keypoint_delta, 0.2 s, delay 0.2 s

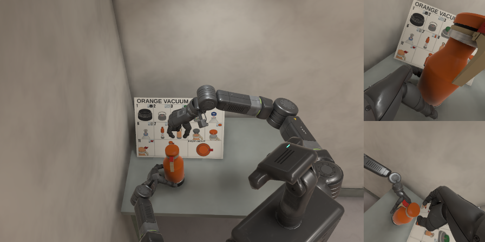R -53 1090 898, -2 100 0, -100 -2 0, 18, tips 15 24 124, 15 70 125, 7 44 74, -9 39 65, -21 39 59. L -106 1371 896, 74 59 34, 42 0 -91, 96, tips 15 11 123, 24 -106 124, 5 -106 126, -10 -41 59, -22 -40 53. Base. Camera 1418, -3 74 67, 100 4 0

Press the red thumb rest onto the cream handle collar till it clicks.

R518489515496500500505500500t500500500i500500500m500499499r499501501l500500500 L466422471500501503499501502t500502500i500501500m501500500r500500505l501502506 B500500500
